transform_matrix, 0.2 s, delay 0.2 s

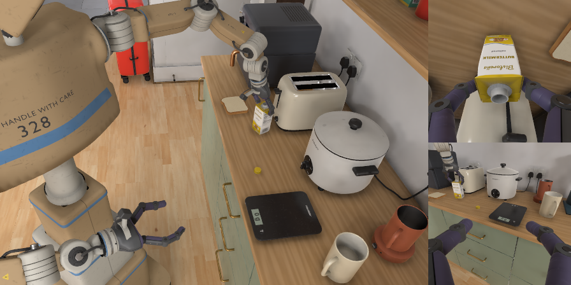R 427 31 213, 34 92 -17, 94 -34 0, 75, tips 0 -46 146, 0 45 147. L 340 699 113, 13 31 -94, -93 37 -1, 48, tips 0 33 145, 0 -32 146. Camera 786 -351 971, -39 61 -69, 81 58 5
right matrix: 0.060 0.939 0.338 0.427 0.164 -0.343 0.925 0.031 0.985 0.001 -0.175 0.213; gripper: 0.075; thumb: 0.000 -0.046 0.146; index: 0.000 0.045 0.147
left matrix: -0.349 -0.928 0.132 0.340 -0.873 0.374 0.315 0.699 -0.341 -0.005 -0.940 0.113; gripper: 0.048; thumb: 0.000 0.033 0.145; index: 0.000 -0.032 0.146

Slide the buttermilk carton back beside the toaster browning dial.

right matrix: 0.060 0.939 0.338 0.428 0.164 -0.343 0.925 0.032 0.985 0.000 -0.174 0.213; gripper: 0.076; index: 0.000 0.046 0.147
left matrix: -0.352 -0.927 0.131 0.340 -0.872 0.375 0.313 0.699 -0.340 -0.004 -0.941 0.109; gripper: 0.062; thumb: 0.000 0.040 0.145; index: 0.000 -0.040 0.146
